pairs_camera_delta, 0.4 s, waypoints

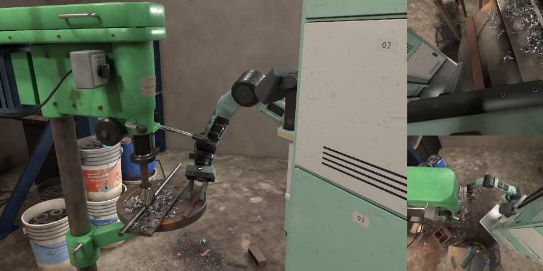R -30 233 1227, -19 86 -47, -96 -6 28, 40. Camera 627, -2 -95 -31

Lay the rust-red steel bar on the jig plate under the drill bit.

position x=-1 y=+0 z=+0 rotation rx=+0.1 ry=+0.0 rz=+0.1 grip=-40
